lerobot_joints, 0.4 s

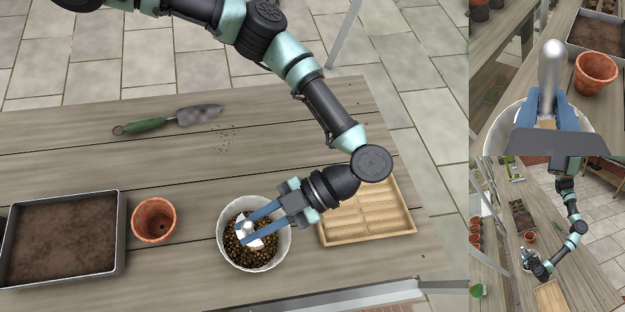R joints -41 70 86 66 52 92 -84, 471 -115 186, -43 -73 -53, -87 50 2, 17. Torso joints 693. Camera 504 -206 693, -25 36 -90, 80 60 2
{"j1.pos": -40.9, "j2.pos": 69.8, "j3.pos": 86.4, "j4.pos": 65.6, "j5.pos": 52.2, "j6.pos": 92.1, "j7.pos": -84.2, "grip.pos": 21, "t1.pos": 693.4}

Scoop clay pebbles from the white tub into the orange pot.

{"j1.pos": -40.0, "j2.pos": 67.8, "j3.pos": 87.0, "j4.pos": 60.5, "j5.pos": 52.9, "j6.pos": 92.8, "j7.pos": -79.8, "grip.pos": 0, "t1.pos": 693.5}
